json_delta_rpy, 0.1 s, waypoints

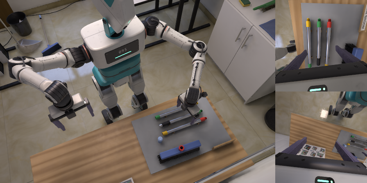R 412 -362 450, 0 0 -100, 0 100 0, 128. L 537 207 129, -1 3 -100, 100 2 0, 128. Base. Camera 859 -273 1309, -45 22 -87, 48 87 -3

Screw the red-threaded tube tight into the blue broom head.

{"right": {"position": {"x": 0.0, "y": 0.3, "z": 0.5}}, "left": {"position": {"x": 8.8, "y": 11.8, "z": 11.0}, "rotation": {"roll": 7.6, "pitch": -0.6, "yaw": -5.0}}, "base": {"forward": 0.0, "left": -0.1, "turn_left": 0.0}}
